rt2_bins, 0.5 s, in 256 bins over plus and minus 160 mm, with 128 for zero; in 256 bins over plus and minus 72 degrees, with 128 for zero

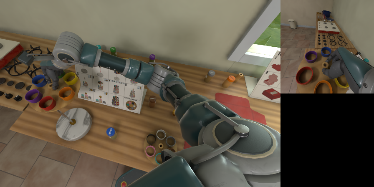R 556 126 325, -15 41 -90, 93 35 1, 10, tips 15 29 124, 15 63 125, 6 45 63, -10 43 56, -22 42 51. Base. Head -29 57. Camera 116 -35 743, 47 -26 -84, -48 -88 0

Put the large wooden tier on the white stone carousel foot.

0 105 160 119 128 128 128 255 128 128 128 128 128 128 128 128 128 128 128 128 128 128 128 128 128 128 128 128
